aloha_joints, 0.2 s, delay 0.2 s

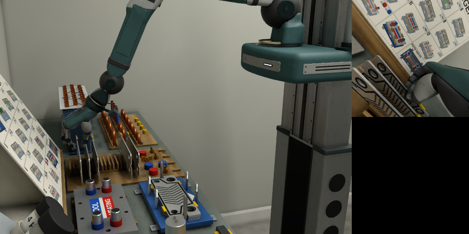R joints 17 68 88 -15 -20, 656 -184 94, 0 -22 -98, 100 -2 0, 11, tips 15 34 124, 21 60 126, 4 59 125. Torso joints 841. Base. Camera 716 1021 526, -30 -91 -28, -95 31 0
[0.304, 1.184, 1.544, -0.268, -0.356, 0.12, 0.015, 0.034, 0.124, 0.021, 0.060, 0.126, 0.004, 0.059, 0.125, 0.841, 0.000, 0.000, 0.000]

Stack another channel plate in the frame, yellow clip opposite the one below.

[0.303, 1.205, 1.530, -0.274, -0.355, 0.00, 0.016, 0.039, 0.124, 0.021, 0.052, 0.125, 0.004, 0.054, 0.125, 0.841, 0.000, 0.000, 0.000]
